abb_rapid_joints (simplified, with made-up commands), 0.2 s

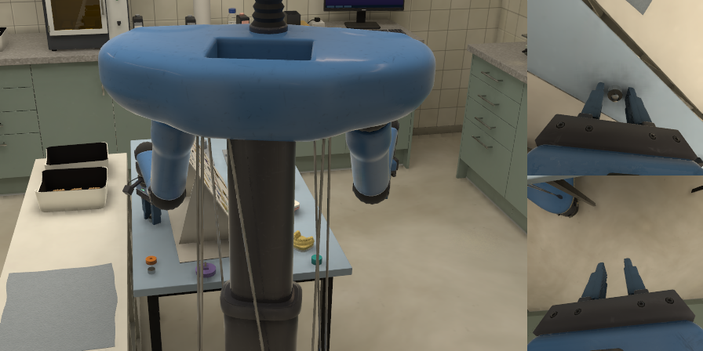R joints 10 30 76 0 -106 60, 600 -308 106, 0 0 -100, 94 34 0, 33. L joints 24 24 70 0 -94 -68, 534 418 14, 0 -1 -100, 70 72 -1, 39. Torso joints 789. Base. Camera -1351 -122 1065, 90 9 -42, 10 -100 0
T_ROB_R: MoveAbsJ [10.1,29.9,76.3,0.1,-106.3,60.0], v10, fine, tool0;
T_ROB_R: g_MoveTo 32.9;
T_ROB_L: MoveAbsJ [24.1,23.6,69.8,0.2,-93.7,-68.2], v10, fine, tool0;
T_ROB_L: g_MoveTo 39.2;
Set_torso [788.7];
Set_base [0.0,0.0,0.0];

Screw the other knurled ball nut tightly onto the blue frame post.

T_ROB_L: g_MoveTo 0.2;
Set_base [-0.1,-0.2,0.0];
